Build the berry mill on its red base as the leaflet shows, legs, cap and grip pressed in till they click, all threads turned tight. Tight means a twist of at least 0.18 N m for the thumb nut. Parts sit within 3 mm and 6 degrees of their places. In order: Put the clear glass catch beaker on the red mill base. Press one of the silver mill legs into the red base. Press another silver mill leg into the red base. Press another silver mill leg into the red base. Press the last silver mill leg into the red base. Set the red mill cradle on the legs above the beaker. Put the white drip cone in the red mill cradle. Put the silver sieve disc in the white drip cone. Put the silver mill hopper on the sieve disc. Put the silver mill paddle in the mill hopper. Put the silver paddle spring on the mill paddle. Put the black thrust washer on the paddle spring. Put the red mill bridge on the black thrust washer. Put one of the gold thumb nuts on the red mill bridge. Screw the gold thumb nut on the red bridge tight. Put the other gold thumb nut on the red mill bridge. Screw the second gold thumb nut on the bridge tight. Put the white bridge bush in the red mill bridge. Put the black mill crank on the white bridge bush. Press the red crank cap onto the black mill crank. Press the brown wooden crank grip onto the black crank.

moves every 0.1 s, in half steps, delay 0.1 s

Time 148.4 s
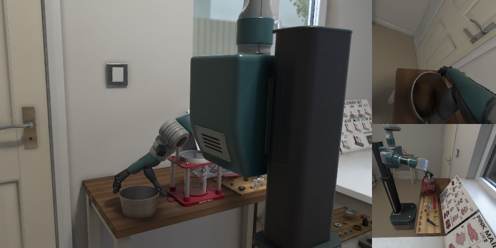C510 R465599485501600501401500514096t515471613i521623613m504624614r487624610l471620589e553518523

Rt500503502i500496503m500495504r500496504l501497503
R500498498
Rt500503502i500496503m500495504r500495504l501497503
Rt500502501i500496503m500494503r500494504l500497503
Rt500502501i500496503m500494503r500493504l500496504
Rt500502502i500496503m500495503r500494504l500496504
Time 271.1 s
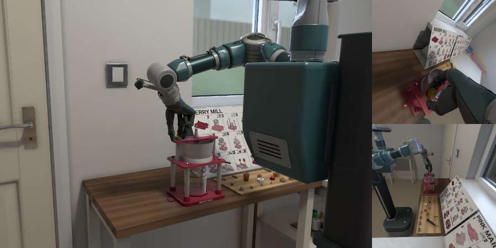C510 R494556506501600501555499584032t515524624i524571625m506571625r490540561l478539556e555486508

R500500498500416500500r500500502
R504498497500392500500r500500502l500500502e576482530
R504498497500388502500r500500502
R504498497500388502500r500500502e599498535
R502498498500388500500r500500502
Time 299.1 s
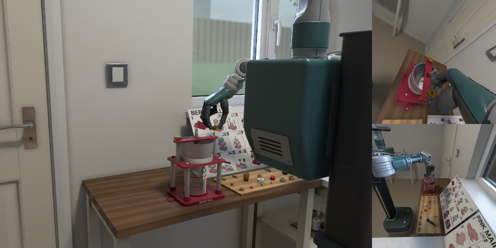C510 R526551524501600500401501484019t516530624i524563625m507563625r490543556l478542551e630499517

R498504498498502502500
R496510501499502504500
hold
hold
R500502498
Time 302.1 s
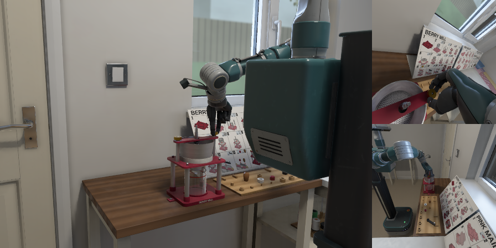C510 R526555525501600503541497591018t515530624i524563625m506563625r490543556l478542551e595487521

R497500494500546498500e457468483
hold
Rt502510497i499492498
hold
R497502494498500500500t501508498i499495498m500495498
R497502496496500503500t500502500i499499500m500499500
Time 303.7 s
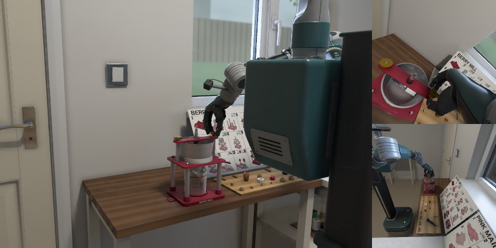C510 R526556524502600500444501583030t515525624i524570626m506570624r490543556l478542551e618484517

R500498500500416502500t500498501r500498506l501499504e546514487
R500500500498424502500r500499504
R498498502498426502500l501498504e523542504
R500498502498426500500r500500502e515574516
R500500502500424500500r500500502l500499503e505584519
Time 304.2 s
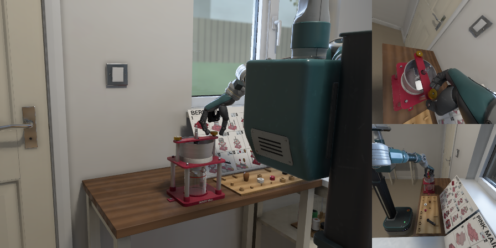C510 R526555524501600500403501522032t515523625i524570626m506570625r490540563l479540556e630489515

R500502500500416500500r500500502e485588523
R500500498500404500500r500500502e460580527
R500500498500394500500
R498500498500388500500
R495500497500384500500e399516526
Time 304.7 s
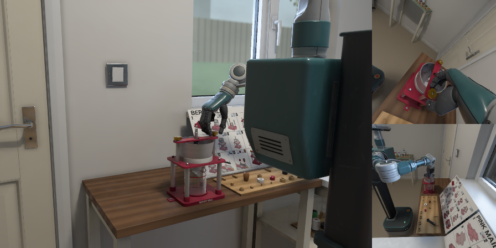C510 R526556525501600500415501448032t515523625i524570626m506570625r490540565l478539559e624508521

R495498497500382498500
R497498496502406498500
R499500496502450498500
R502500498502484498500
hold
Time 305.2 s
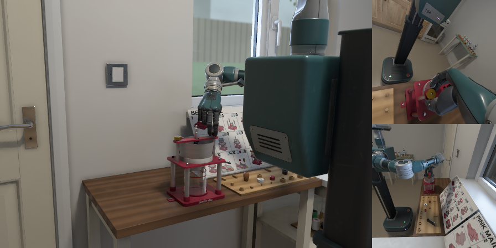C510 R525555524501600500480500402032t515523625i524570626m506570625r490540566l478539559e603511525

hold
hold
hold
hold
R500498498t500504500i499496500m501498501
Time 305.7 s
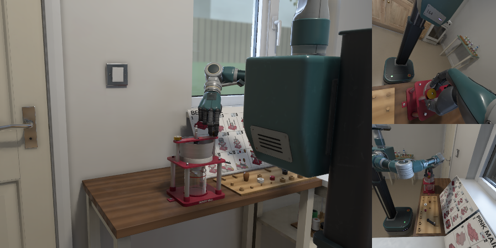C510 R526555524502600500481500402032t515523625i524570626m506570625r490540566l478539559e603511525

R498498498500508500500t500506500i499494500m501492501
R498498498502544500500t500506500m500489500
R502500498502584500500t500506500i500494500m500494500e581500489
R506498497502608502500t500501499i500498499m500499499
R506498497500614502500t501507498i500496499m500498498e605486475
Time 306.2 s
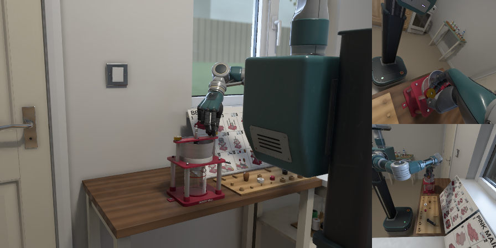C510 R526556525502600501446502416021t514528625i524564626m506563626r490540566l478539559e610511524

R502498498500614502500t502511497i499495498m500493497r500500497l501500497
R500498498500612502500t502514496i499493498m499490496e578466471
R499498496501602504500r500500497
R499498494501592504500i499493498m499490496r500500497l501501498
R499498494500586502500l501501498
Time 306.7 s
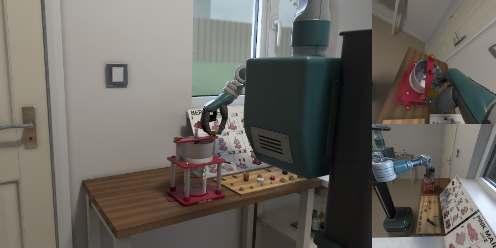C510 R526556524501600500400501494018t515531624i524564625m506564626r490540563l479539556e630505518

R499498494500586500500r500500497l500501498e501466496
R499498494500586500500r500500497l500500498
R497498494502588500500
R497498496502596500500r500501497l500501498e446478517
R495498497502604500500
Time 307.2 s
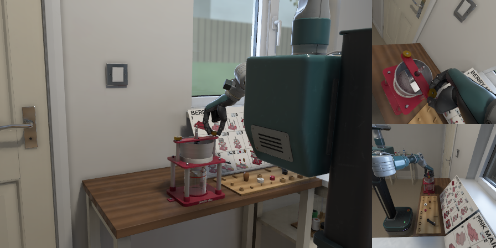C510 R526556524501600500423501564018t515531624i524563625m506564626r490540559l479540553e629499518

R495498497500610500500e400472522
R495498497500614500500r499501499l500501499
R495498497502616498500
R495498497501616496500e381478505
R495498495499614496500r500502499e386444486
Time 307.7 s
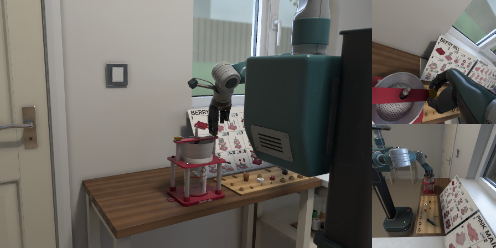C510 R526556524500600500508500600018t515530624i524563625m506564626r490542557l478542551e605494523

R495498495500598498500e407428474
R497498494502558498500
hold
R499498496
hold
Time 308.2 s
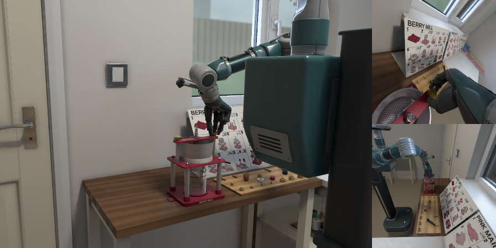C510 R526555524500600501559499581018t515531624i524563625m506564626r490543556l478542551e587484519

R497498494500500500500t502509498i499495499m500493498
Rt501504499i499498499m500497499e497492496
Rt500499500i500501500m500500499e497484494
R497498496m500501500
Rt500498500i500501500m500501500
Rt500497500i500501500m500501500
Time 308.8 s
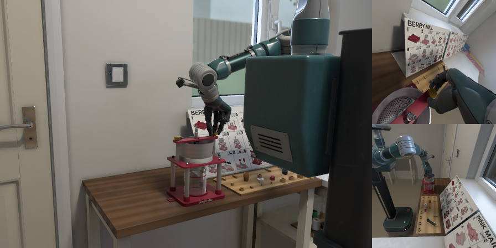C510 R526555524500600501559499581021t515530624i524565626m506566626r490543556l478542551e586481519

Rt500495500i500504500m500504499
Ri500505500m500504499r500500503l500500503
Rt500497500i500503500r500498506l501498505
Rt500498500r500496505l501497505
R500498498500498500500r500498505l501498504
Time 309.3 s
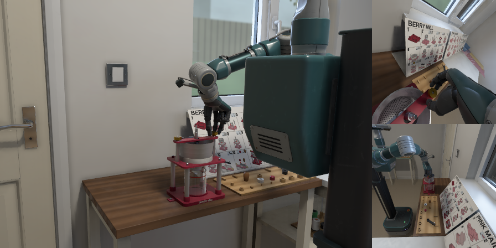C510 R525555524500600501559499581031t515525624i524570626m506571625r490543559l478541554e586481519

R500500498500464500500m501499500r500501503l500500502
R499500496500422500500r500501503l500500502e561492502
R503498495500394500500r500500502l500500502
R503496495500388502500e607504499
R503498495500386502500r500499501
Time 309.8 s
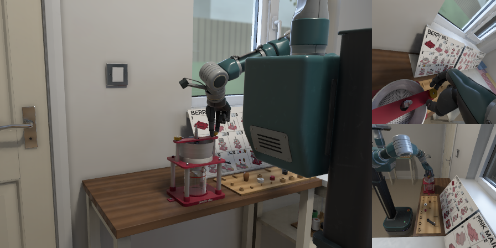C510 R525555524501600500519500598032t515524624i524570626m507570625r490541564l479539558e596481519

R501498496502384502500e618526489
R502500498502388500500r500500501
R502498498500396500500
R502498498500404502500e574524482
R500498500500414502500
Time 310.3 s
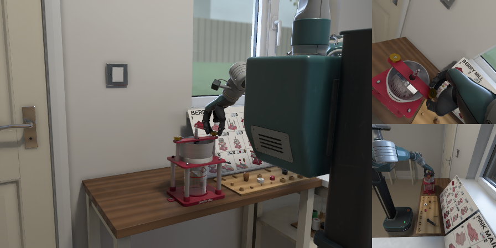C510 R526556524502600500431501572032t515524624i524570626m507570625r490540566l479539559e623486517

R500498500500420502500
R498498500498424502500
R498498500498424502500e512556510
R498500500500424502500e504574515
R500502502500418500500e485590523
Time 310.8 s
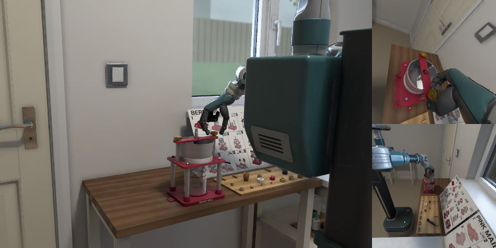C510 R526555524501600500400501509032t515524624i524570626m507570625r490541566l479539559e630493516

R500500500502406500500
R498500498500394500500
R496500499500388500500
R496500499500386498500
R496500499502384498500e396508519
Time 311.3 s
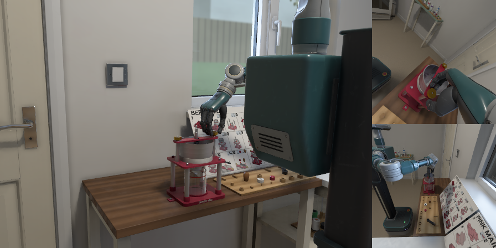C510 R526556525501600500426501433032t515524624i524570626m507570625r490541566l479539559e619508522

R497498496500404498500
R497496496500446498500
hold
hold
R502502498502500500500
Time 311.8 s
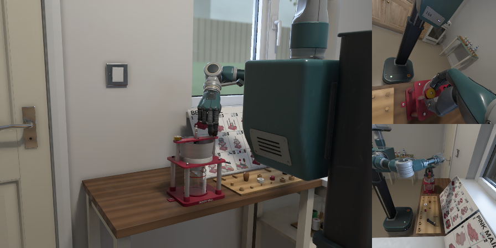C510 R525555525501600500481500402032t515524624i524570626m507570625r490541566l479539559e602509525

hold
hold
Rt500501500i500497500m500498500
Rt500507500i500491500m500492500
Rt500511500i499494500m500490500
Ri499494500m500495500
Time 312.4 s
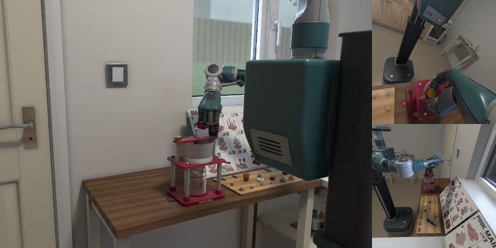C510 R526556525501600500481500402027t515525624i524567626m507568625r490541566l479539559e603509525

R500498498t500499500i499497499m499499499
Rt501503498i499494498m499497498r500500499
Rt501509497i499492497m499494497r500500497l500500497
Ri499494498m500495498l501500497
R498498498500506500500r500500497
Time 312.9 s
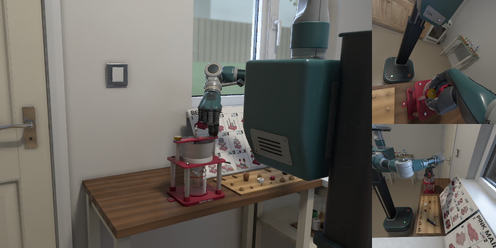C510 R526555525501600500481500402020t514529624i524563625m506563625r490541564l478539558e603509525

R500498498502540500500r500500497l501501498
R502498498502582500500t502508498i499494499l500500498e577496490
R503498495500608502500r500500497l500500498
R503498495500614502500t502510497i499493498m500495498r500500497l500500498
R503498495500612502500t502511497i499492498m500494498l500501498e589482474
